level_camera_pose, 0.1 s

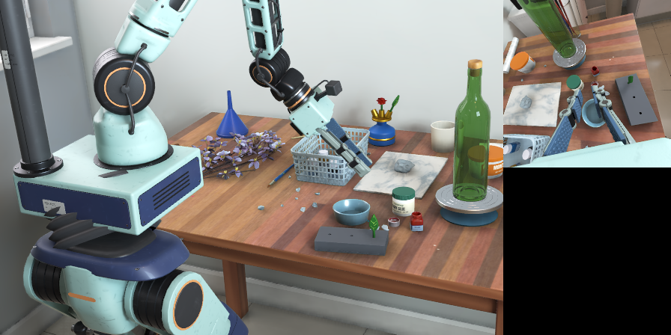R 186 610 1463, 63 77 -10, -25 7 -97, 24. Base. Camera 745, -3 38 92, 100 7 0
R547652616563577490475507403024 B500500500

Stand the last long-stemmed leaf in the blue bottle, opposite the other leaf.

R542655603558577474456503410024
